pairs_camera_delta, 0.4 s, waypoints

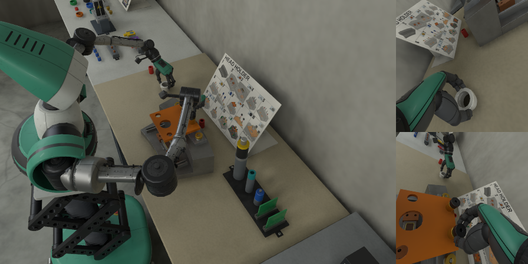R -26 -75 1342, 2 68 74, 12 -73 67, 26, tips 15 27 124, 24 67 125, 6 68 125, -10 41 57, -21 40 52. L -179 -260 1771, 1 67 74, -83 -40 38, 50, tips 15 -15 124, 25 -79 126, 7 -80 125, -10 -43 56, -22 -42 51. Base. Camera 1168, -1 -67 -74

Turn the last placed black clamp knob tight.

R: position x=-1 y=+0 z=+0 rotation rx=+0.6 ry=+32.2 rz=+35.8 grip=-15 thumb thumb_x=+2 thumb_y=+15 thumb_z=-4 index index_x=-1 index_y=-9 index_z=-2 middle middle_x=+0 middle_y=-9 middle_z=-3 ring ring_x=-1 ring_y=+1 ring_z=-1 little little_x=+0 little_y=+2 little_z=-2 | L: position x=+0 y=+0 z=+0 grip=-15 thumb thumb_x=+3 thumb_y=-35 thumb_z=-10 index index_x=-2 index_y=+19 index_z=-3 middle middle_x=+0 middle_y=+18 middle_z=-5 ring ring_x=+0 ring_y=+0 ring_z=+0 little little_x=+0 little_y=+0 little_z=+0 | base forward=+0 left=+0 turn_left=+0.0
